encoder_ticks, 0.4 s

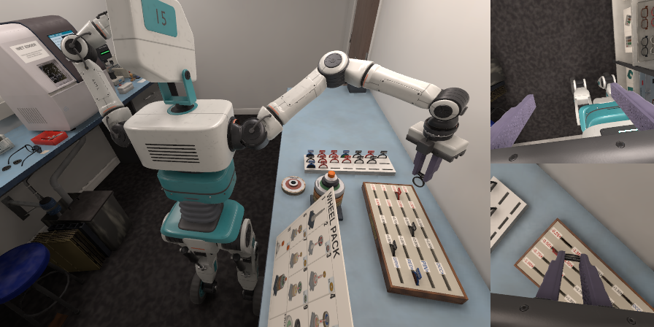R joints 137 46 74 77 66 76 109, 63 -770 167, 12 -16 -98, -83 -56 -2, 25. L joints 161 28 -118 84 149 -109 50, 335 163 433, 0 0 -100, 0 -100 0, 128. Torso joints 389. Base. Camera -566 -377 700, 75 22 -62, 20 -97 -11
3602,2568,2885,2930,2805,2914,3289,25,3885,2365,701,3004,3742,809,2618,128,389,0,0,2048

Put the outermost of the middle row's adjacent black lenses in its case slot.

3613,2659,2792,2928,2848,2898,3439,0,3885,2364,701,3004,3742,809,2618,128,389,0,0,2048
